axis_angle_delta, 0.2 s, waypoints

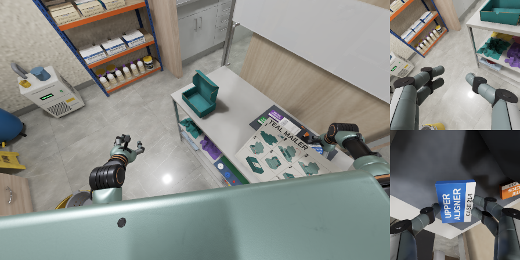R 328 -722 64, 0 -28 -96, 98 -18 6, 51, tips 0 -32 145, 12 36 146, -12 35 147. L 417 234 232, 79 1 -61, -30 -86 -40, 36, tips 0 27 145, 12 -26 146, -12 -26 146. Base. Head -7 60. Camera 117 -12 805, 49 -6 -87, -12 -99 0

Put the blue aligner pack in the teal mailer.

right position: -0.1 0.8 3.0; rotation: -0.87 -0.50 0.00 7.4; gripper: 3.4; thumb: 0.0 1.9 -0.5; index: 0.0 -1.2 -0.2; middle: 0.0 -2.1 -0.5
left position: 0.0 0.0 0.0; rotation: -0.68 0.73 0.07 0.1; gripper: 3.5; thumb: 0.0 0.0 0.0; index: 0.0 0.0 0.0; middle: 0.0 0.0 0.0
base: 0.0 0.0 0.0
